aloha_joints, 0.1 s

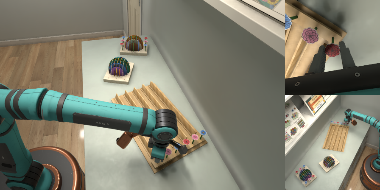R joints 7 9 93 0 78 -166, 743 -80 86, 0 0 -100, -35 -94 0, 29. Base. Camera 636 -415 792, 7 70 -71, 100 -8 2
[0.117, 0.158, 1.617, 0.000, 1.366, -2.901, 0.26, 0.000, 0.000, 0.000]

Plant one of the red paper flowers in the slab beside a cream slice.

[0.104, 0.147, 1.546, 0.000, 1.449, -2.870, 0.26, 0.000, 0.000, 0.000]
